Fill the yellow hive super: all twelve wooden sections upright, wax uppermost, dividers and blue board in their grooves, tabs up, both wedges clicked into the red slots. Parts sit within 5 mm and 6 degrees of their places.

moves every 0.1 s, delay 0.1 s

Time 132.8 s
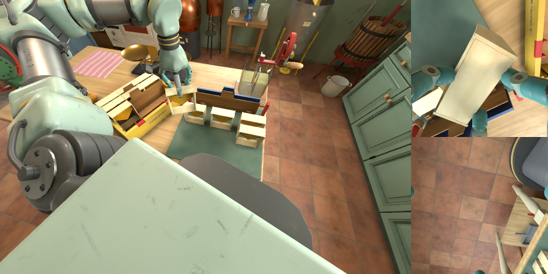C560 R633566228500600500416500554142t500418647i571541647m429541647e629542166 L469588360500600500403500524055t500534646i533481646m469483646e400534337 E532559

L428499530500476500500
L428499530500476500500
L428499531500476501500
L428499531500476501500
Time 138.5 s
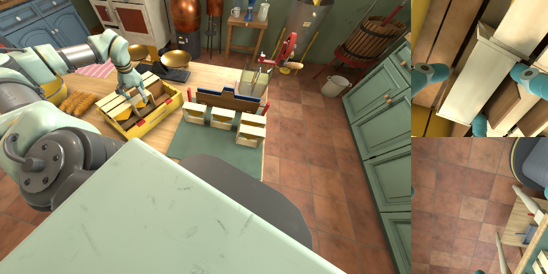C560 R633566228500600500416500554142t500418647i571541647m429541647e629542167 L417619381490599509406494465073t500545646i538478647m461478646e382551319 E532559

L497493501
L497491501
L498487500
L501483499
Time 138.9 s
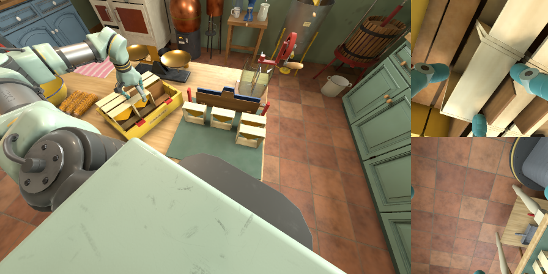C560 R633566228500600500416500554142t500418647i571541647m429541647e630542166 L416617381491599509406494465073t500545646i538478647m461478646e382550318 E532559

L514478494500503500500
L530477488499507500500
L549479482499512500500
L561485477498515500500
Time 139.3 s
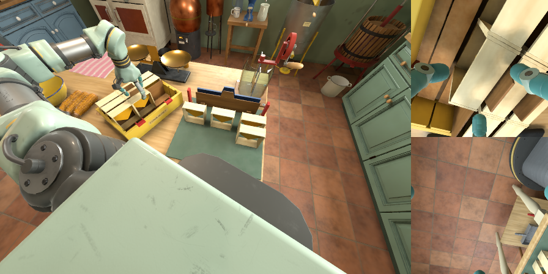C560 R633566228500600500416500554142t500418647i571541647m429541647e630542167 L423611379491599509405494470073t500545646i538478647m461477646e383549320 E532559

Re500500501 L569491474498517499500e522485526
L572495473497518499500
L573496472497518499500
L573497472498518499500
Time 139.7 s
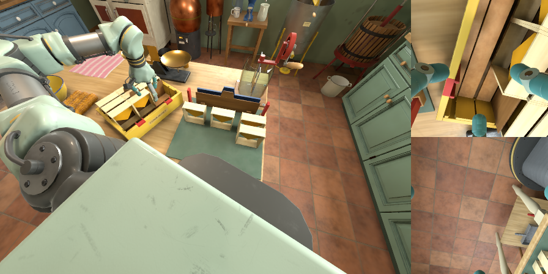C560 R633566228500600500416500554142t500418647i571541647m429541647e629542167 L444609372493599509401494488074t500545646i539478647m461477646e389545328 E532559

L573499471497518499500
L573499472498518499500e548481538
L574499472497518499500e553480538
L573499472498518499500
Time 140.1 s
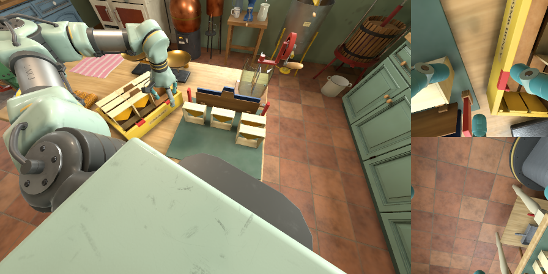C560 R633566228500600500416500554142t500418647i571541647m429541647e629542167 L464609364494600507400494504074t500545646i539478647m461477646e403539339 E532559

L573499472497518499500
L573499472498518499500
L573499472497518498500
L573499472497518498500
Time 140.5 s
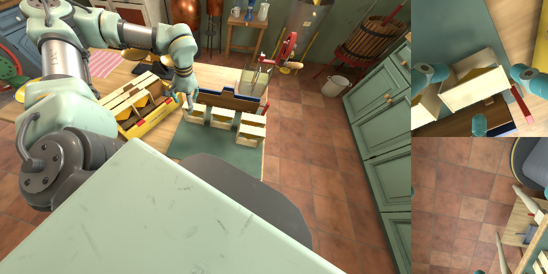C560 R633566228500600500416500554142t500418647i571541647m429541647e629542167 L486608356496600506403494523074t500545646i539478647m461477646e422535349 E532559

L573499472497518498500e573496521
L574499472498518499500e577495517
L574499472498518499500e578496512
L574499472498518499500e579498507
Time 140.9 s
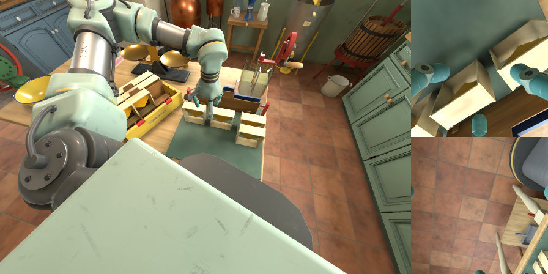C560 R632566228500600500416500554142t500418647i571541647m429541647e629542166 L508608348498600504409496541074t500545646i539478647m461477646e444534355 E532559

L573499473498518499500
L573498473498518499500
L572500473498518499500
L569502473498517498500
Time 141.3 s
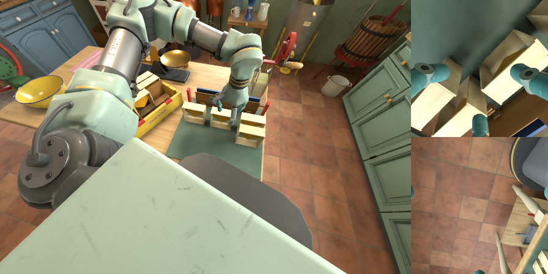C560 R632566227500600500416500554142t500418647i571541647m429541647e629542166 L530608340498600502418497557074t500545646i539478647m461477646e467533355 E532559

L557506478498514498500
L543509483498511499500
L525508490
hold
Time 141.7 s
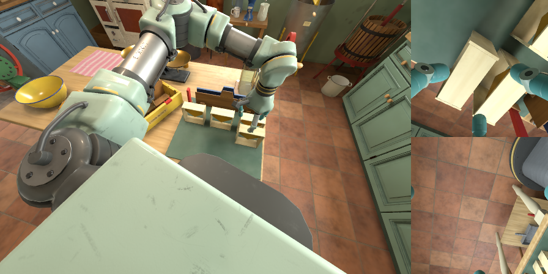C560 R632566228500600500416500554142t500418647i571541647m429541647e628542167 L548610334499600500427499569074t500545646i539478647m461477646e483536352 E532559

L503501498500501499500
hold
hold
hold
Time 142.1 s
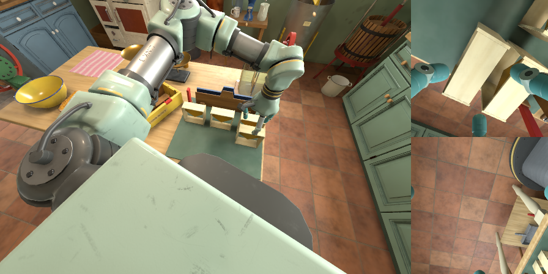C560 R632566228500600500416500554142t500418647i571541647m429541647e629542167 L550611333500600500429500570074t500545646i539478647m461477646e484536352 E532559

hold
hold
L498499500
L497499500
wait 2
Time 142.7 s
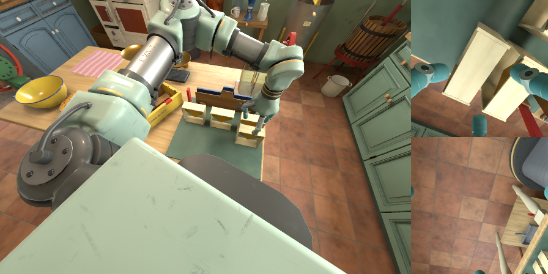C560 R632566228500600500416500554142t500418647i571541647m429541647e629542167 L550611333500600500429500570074t500545646i539478647m461477646e484537352 E532559

L498499500
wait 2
L499505500
L499511499
L499517499
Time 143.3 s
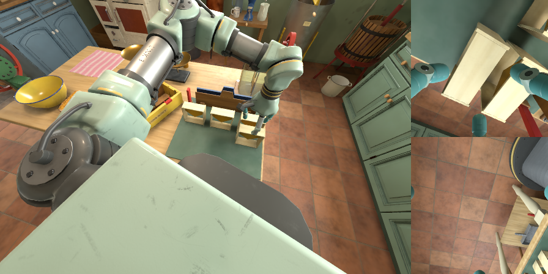C560 R632566228500600500416500554142t500418647i571541647m429541647e629542167 L550613333500600500429500570074t500545646i539478647m461477646e484537352 E532559

L499519499
L499519500
L499517500
L498512500
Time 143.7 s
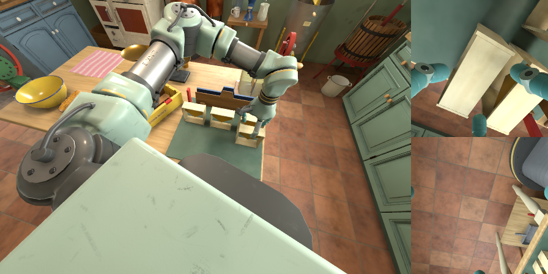C560 R632566228500600500416500554142t500418647i571541647m429541647e629542166 L550619333500600500429500570074t500545646i539478647m461477646e484541352 E532559

hold
hold
hold
L499499499
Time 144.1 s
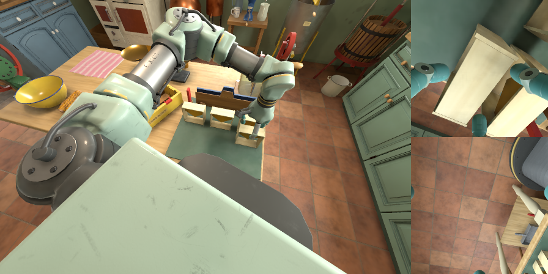C560 R632566228500600500416500554142t500418647i571541647m429541647e629542167 L550621333500600500429500570074t500545646i539478647m461477646e484543352 E532559

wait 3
Lt500492500i493504500m507504500
Lt500488500i490506500m510506500
Lt500499500i498501500m502501500
Lt500498500i496502499m504503499
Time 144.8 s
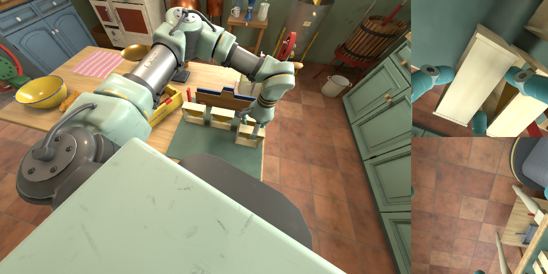C560 R632566228500600500416500554142t500418647i571541647m429541647e629542167 L550621333500600500429500570059t500537646i533481647m468481647e484543352 E532559

Lt500497500i495503499m504502499
hold
hold
hold
L498492499
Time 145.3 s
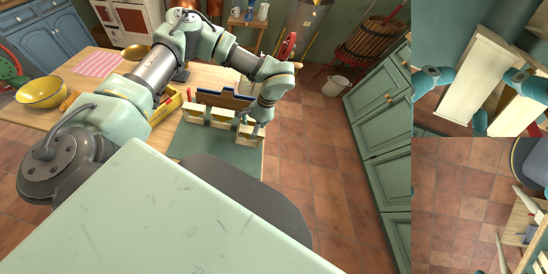C560 R632566228500600500416500554142t500418647i571541647m429541647e629542167 L550621333500600500429500570056t500536647i532481647m469483646e485543352 E532559

L498480498
L497463497
L495446496
L489435499500498500500
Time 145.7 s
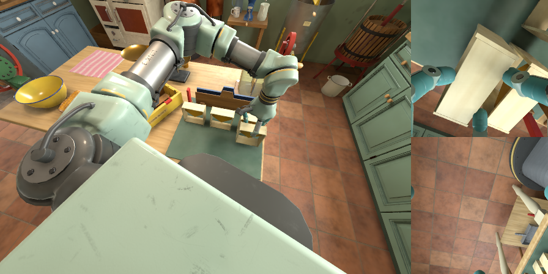C560 R632566228500600500416500554142t500418647i571541647m429541647e629542166 L549613332500600500429500570056t500536647i532481647m469483646e483538352 E532559

L480431504500495500500
L468437512500492500500e465459500
L455448521500488500500e452466502
L445463530500485500500
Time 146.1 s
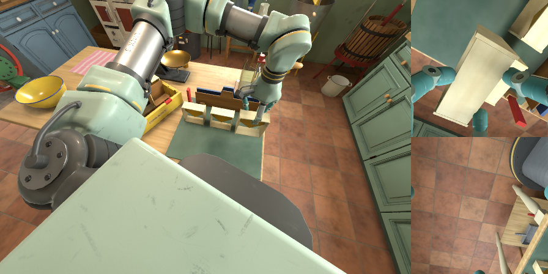C560 R632566228500600500416500554142t500418647i571541647m429541647e628542167 L542594335500600500424500565056t500536647i532481647m469483646e474525352 E532559

L439478536500483500500
L436489539499482500500
L434495540499482500500
L434498540500482501500
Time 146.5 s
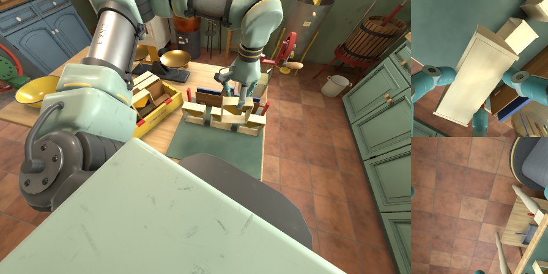C560 R632566228500600500416500554142t500418647i571541647m429541647e629542166 L524588346501600500414501550056t500536647i532481647m469483646e454523353 E532559

L434498540500482501500
L434499540500481501500
L434499541500481500500
L433499541500481500500
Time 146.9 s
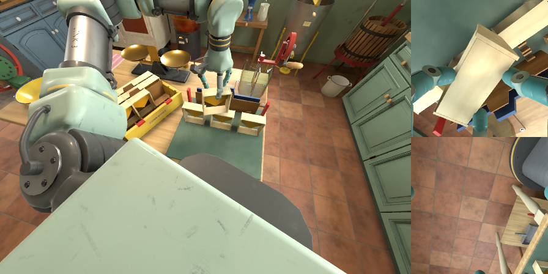C560 R632566227500600500416500554142t500418647i571541647m429541647e629542166 L505588359500600500406500533056t500536647i532481647m469483646e435525351 E532559

L433499541500481500500e450507485
L433499541500482501500e454506484
L434499541500482501500e459507484
L434499541500482501500e463507484
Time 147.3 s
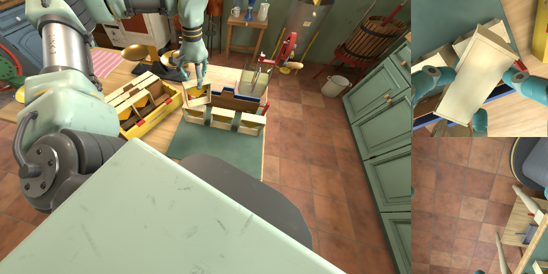C560 R633566227500600500416500554142t500418647i571541647m429541647e629542166 L485588371500600499401500514056t500536647i532481647m469483646e419527347 E532559

L434499540501481500500
L434499540501481500500
L434499540501481500500
L434499540500481501500
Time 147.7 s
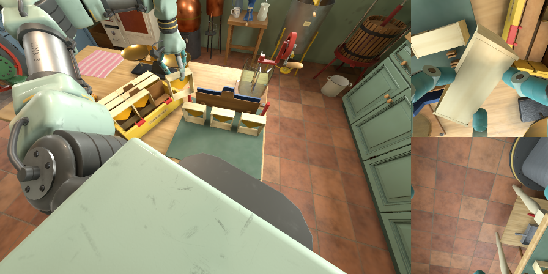C560 R633566228500600500416500554142t500418647i571541647m429541647e629542166 L466588384501600500400501495056t500536647i532481647m469483646e409530342 E532559

L434499541500481501500
L435499540500482501500
L436499540500482501500
L442499535500484501500
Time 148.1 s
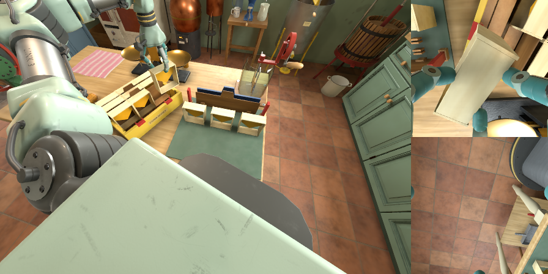C560 R633566228500600500416500554142t500418647i571541647m429541647e629542166 L447588396500600499403500476056t500536647i532481647m469483646e405532340 E532559

L451499529501486501500
L465499520501490500500
L480500511
L491501504
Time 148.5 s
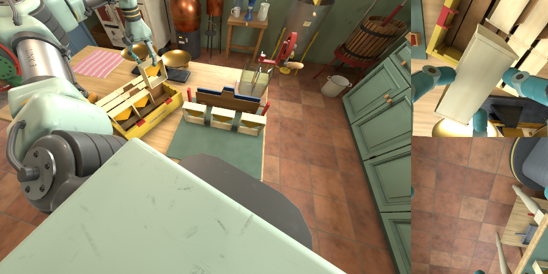C560 R633566228500600500416500554142t500418647i571541647m429541647e629542166 L434589404500600499407500464056t500536647i532481647m469483646e406533340 E532559

hold
hold
hold
hold
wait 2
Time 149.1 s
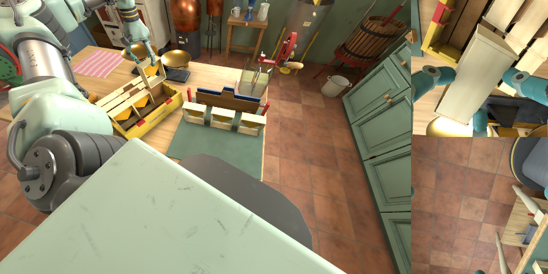C560 R633566228500600500416500554142t500418647i571541647m429541647e629542166 L433589405500600500407500463056t500536647i532481647m469483646e405533340 E532559

L501498498
hold
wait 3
L499503497500501500500
L498508496
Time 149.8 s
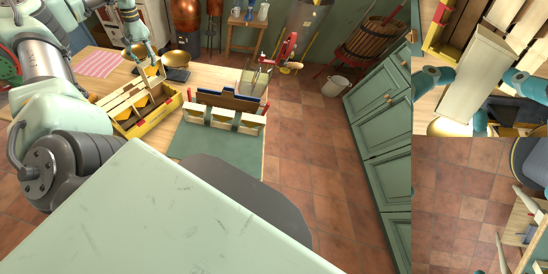C560 R633566228500600500416500554142t500418647i571541647m429541647e629542166 L434589405500600500407500463056t500536647i532481647m469483646e405533340 E532559

L498516495501501499500
L498520496
L498520496
L497518495
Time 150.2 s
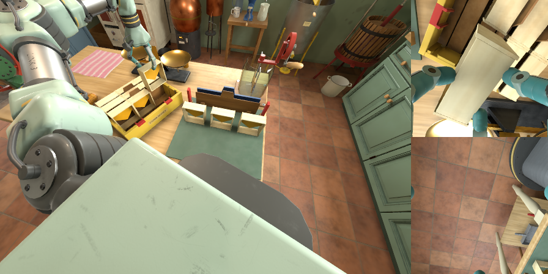C560 R633566228500600500416500554142t500418647i571541647m429541647e629542166 L433595404501600500407501464056t500536647i532481647m469483646e403536339 E532559

L497517495e497505499
L498519496500500500500
L500524497
L501529497501500502500
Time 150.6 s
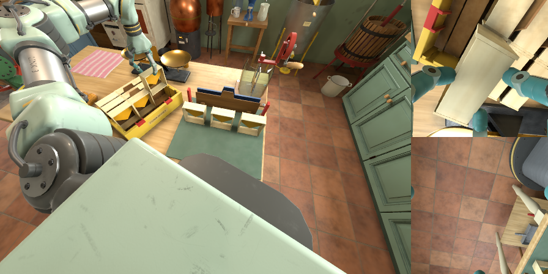C560 R633566228500600500416500554142t500418647i571541647m429541647e629542166 L433601403501600500407501464056t500536647i532481647m469483646e402538339 E532559

L503535496503500503500
L504539495504500505500
L502537496504500505500
L500531498504500504500
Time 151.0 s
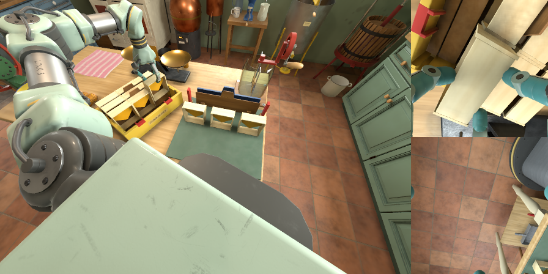C560 R633566228500600500416500554142t500418647i571541647m429541647e629542166 L434612402497600503407498464056t500536647i532481647m469483646e402542339 E532559

L498521500503500503500
L498513500
L499507500
hold
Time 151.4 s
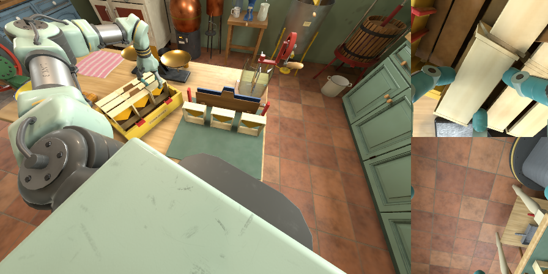C560 R633566228500600500416500554142t500418647i571541647m429541647e629542166 L433618402494600506407496464056t500536647i532481647m469483646e402544339 E532559

L500501499
hold
Lm503499500
hold
hold
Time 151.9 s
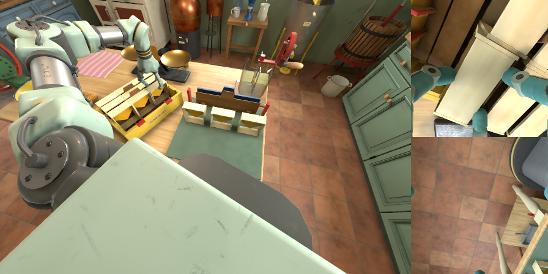C560 R633566228500600500416500554142t500418647i571541647m429541647e629542166 L433619402494600506407496464056t500536647i532481647m470483646e402544339 E532559

Lt500499500i498501500m501500500
Lt500501500i499500500m500501500
Lt500502500i501499500m498500500
Lt500503500i502499500m497498500
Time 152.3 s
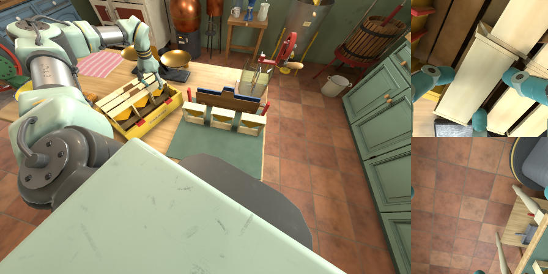C560 R633566228500600500416500554142t500418647i571541647m429541647e629542166 L433619402494600506407496464057t500536647i533481647m469483646e402544339 E532559

Lt500504500i503498500m496497500
Lt500508500i506497500m494496500
Lm494496500
Lt500504500
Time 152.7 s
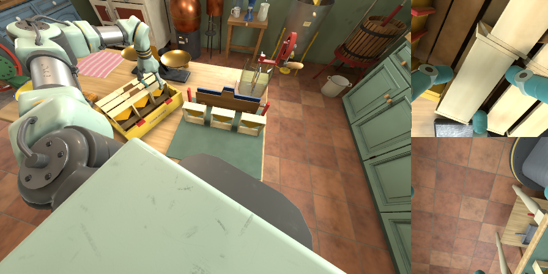C560 R633566228500600500416500554142t500418647i571541647m429541647e629542166 L433619402494600506407496464070t500544647i538478647m463480646e402544339 E532559

hold
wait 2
L499498499
L499497499
L498495500
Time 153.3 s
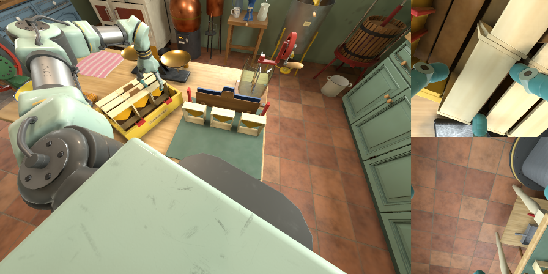C560 R633566228500600500416500554142t500418647i571541647m429541647e629542166 L433619402494600506407496464074t500545647i539477647m461478646e402544339 E532559

L498494500
L498493500
L498490500
L499485500
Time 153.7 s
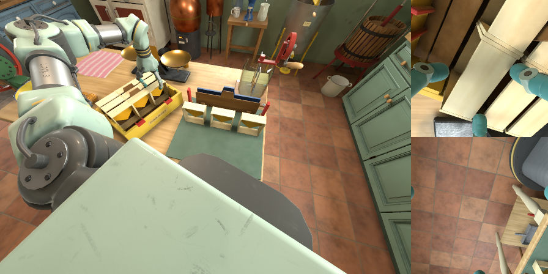C560 R633566228500600500416500554142t500418647i571541647m429541647e629542166 L433617403494600506407496464074t500545647i539477647m461478646e402543339 E532559

L509484498500504500500
L527486494499509500500
L547490490499516500500
L562493487498521500500e526489516
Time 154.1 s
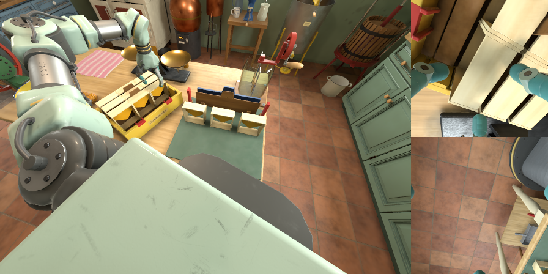C560 R633566228500600500416500554142t500418647i571541647m429541647e630542166 L438613402495600506405496470074t500545647i539477647m461478646e404542340 E532559

L571494485498525500500
L575494484498526499500
L576494484498527499500
L576494484498527499500
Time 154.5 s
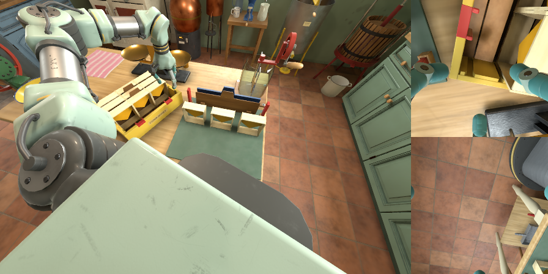C560 R633566228500600500416500554142t500418647i571541647m429541647e629542166 L460612398496600505400496496074t500545647i539477647m461478646e413539346 E532559

L576495484498527499500
L576495484498527499500
L576495484498526499500
L577494484498526499500e558493516
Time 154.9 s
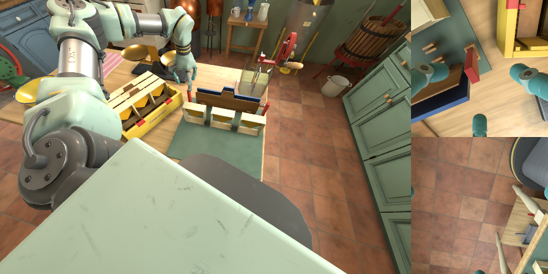C560 R633566227500600500416500554142t500418647i571541647m429541647e629542166 L486610393498600503404497527074t500545647i539477647m461478646e427537352 E532559

L576494484498526499500e562492514
L576494484498527499500e566494512
L576494485498526499500
L575495485498526499500
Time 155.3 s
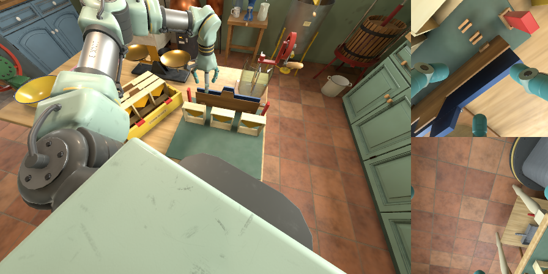C560 R632566227500600500416500554142t500418647i571541647m429541647e629542166 L506609389499600502413498550074t500545647i539477647m461478646e445534355 E532559

L568495486498524499500
L556496488499520499500
L539497491499514499500
hold
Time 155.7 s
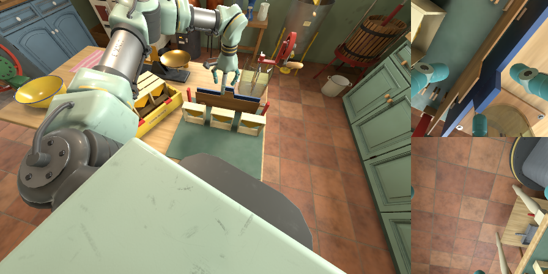C560 R632566227500600500416500554142t500418647i571541647m429541647e629542166 L525608385499600500427499568074t500545647i539477647m461478646e462534356 E532559

L509498497
hold
hold
hold
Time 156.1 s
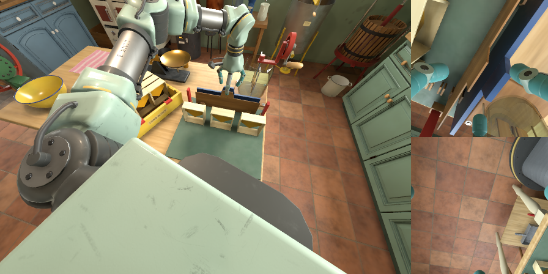C560 R632566227500600500416500554142t500418647i571541647m429541647e629542166 L528608384500600500429500570074t500545647i539477647m461478646e464535356 E532559

hold
hold
L498499500
L497499500
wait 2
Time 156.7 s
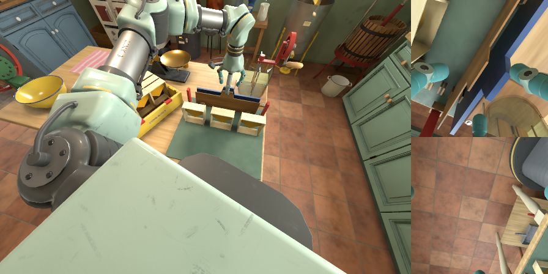C560 R632566227500600500416500554142t500418647i571541647m429541647e629542166 L527608384500600500429500570074t500545647i539477647m461478646e464535356 E532559

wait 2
L498501500t500491500i492504499m507504500
L498503500t500488500i489506499m510506500
L498506500t500488500i489506500m510506500
L498508500t500487500i490506500m510506500
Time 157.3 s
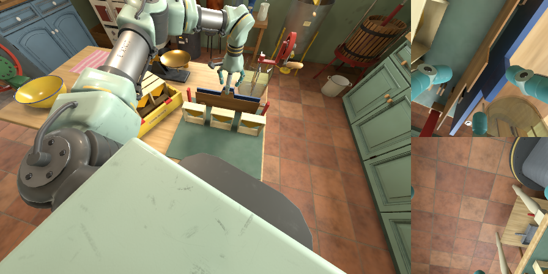C560 R632566227500600500416500554142t500418647i571541647m429541647e629542166 L527609385500600500429500570057t500535647i532482646m468482647e464535356 E532559

L499510499t500487500i490506500m510506500
L499512499t500489500i489506500m510506500
L499516499i496503500m506503500
L499519499i495503500m505502500
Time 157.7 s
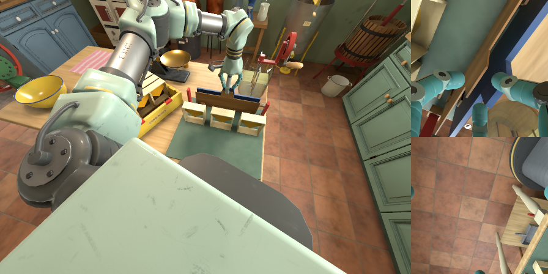C560 R632566227500600500416500554142t500418647i571541647m429541647e629542166 L527612384500600500429500570030t500521647i520488647m479488647e464537356 E532559

L498516499t500498499i497502499m502501499
Lt500496498i496502498m504502498
Lt500498499i498501499m502501499
Lt500498499i497501499m503502499
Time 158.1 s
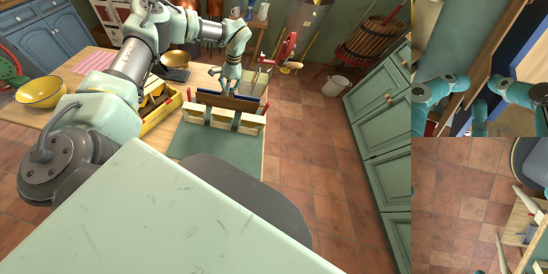C560 R632566227500600500416500554142t500418647i571541647m429541647e629542166 L527617384500600500429500570021t500517646i516491646m483490645e464540356 E532559

Lt500499500i498501500m502501500
hold
Lt500500501i500500501m500500501
Lt500498501i498501501m502501501
Lt500497501
Lt500496501i497502501m503502501
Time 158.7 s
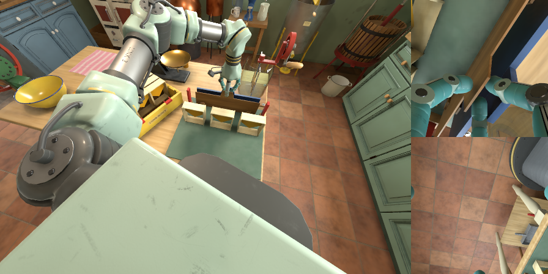C560 R632566227500600500416500554142t500418647i571541647m429541647e629542166 L527617384500600500429500570015t500515646i514492646m486492646e464540356 E532559

Lt500495500i496502500m503502500
Lt500495500i496503500m504503500
Lt500494500i495503500m504503500
Lt500495500i498502500m504502500
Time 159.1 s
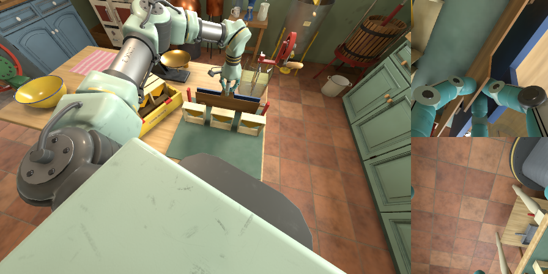C560 R632566227500600500416500554142t500418647i571541647m429541647e629542166 L527617384500600500429500570006t500509647i510494647m490494647e464540356 E532559

Lt500495499i500500499m505502500
Lm505502500
L499499500i497502498m502501499
Lt500493496i489507495m507505495
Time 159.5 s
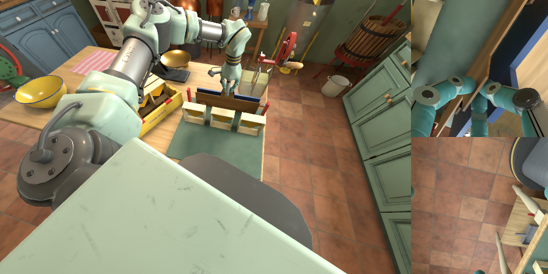C560 R632566227500600500416500554142t500418647i571541647m429541647e629542166 L527617384500600500429500570003t500507647i511493647m493495647e464540356 E532559

Lt500487493i482511490m514509490
Lt500484490i479513486m518511486
L499497499
L499487499
L499473499m517510488
